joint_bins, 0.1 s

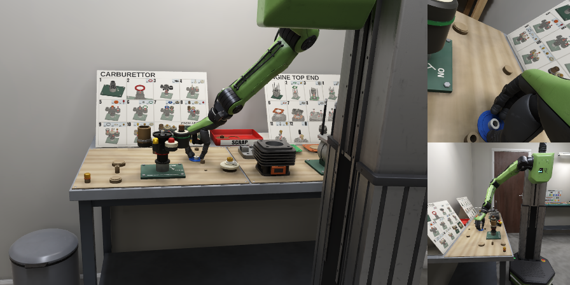R joints -42 54 84 -14 73, 246 -528 18, 2 -2 -100, 90 -44 3, 23, tips 15 28 124, 24 66 125, 7 66 125, -10 40 66. Torso joints 814. Base. Camera 220 719 414, -2 -96 -27, -100 1 4

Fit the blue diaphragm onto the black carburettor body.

128 128 128 128 128 62 128 128 128 128 128 128 128 128 128 128 128 128 128 128 128 128
